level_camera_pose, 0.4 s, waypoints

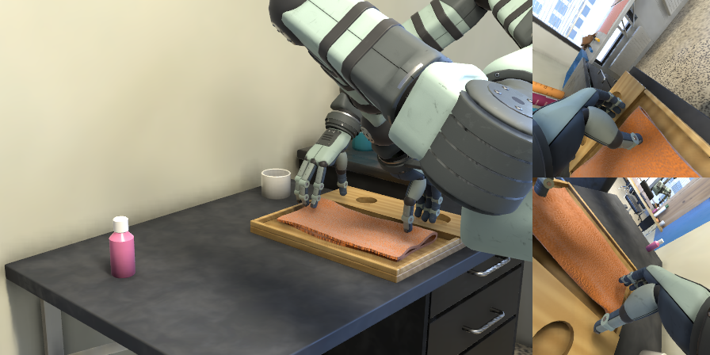R 110 423 1297, 0 100 0, -70 0 -72, 76, tips 13 -6 105, 17 81 107, 3 85 105, -11 85 102. L 250 421 1165, -1 100 0, -68 -1 -73, 51, tips 13 -8 105, 18 -71 105, 3 -71 105, -10 -71 102. Base. Camera 467, 0 29 96, 100 0 0
R528606574500600500430500428076t500500500i500500500m500500500r500500500 L562605541499600500432499427051t500500500i500500500m500500500r500500500 B500500500

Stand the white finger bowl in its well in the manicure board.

R524598581497600504427501432077i500504498 L561591539499600500433499426051
